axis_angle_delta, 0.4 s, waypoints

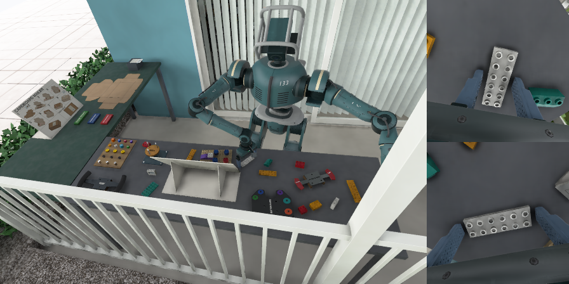R 315 -68 13, 0 0 -100, 91 -42 0, 110. L 437 581 13, 1 -1 -100, 70 71 0, 46. Base. Camera 1156 314 1129, -57 -41 -71, -46 88 -13

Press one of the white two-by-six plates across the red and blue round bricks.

right position: 0.0 0.0 0.0; gripper: 5.6
left position: 0.0 0.0 0.0; rotation: 0.87 0.49 0.03 0.5; gripper: 0.0
base: 0.0 0.0 0.0
